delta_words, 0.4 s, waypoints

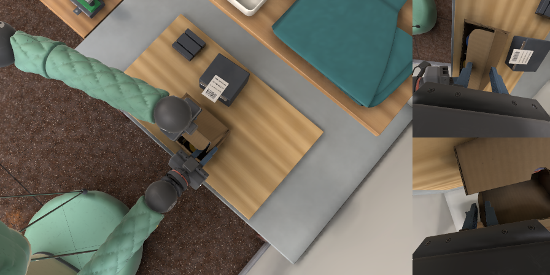R 9 1211 211, 65 29 70, -73 -1 68, 18. L -56 1149 271, 12 98 13, 65 -17 74, 40. Base. Camera 1314, 0 98 20, 100 0 0

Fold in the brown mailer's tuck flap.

R left 30 up 23 near 54 tipnear 2 ccw 2 tipleft 6 L left 4 down 21 near 4 tipaway 0 close 1 B500500500
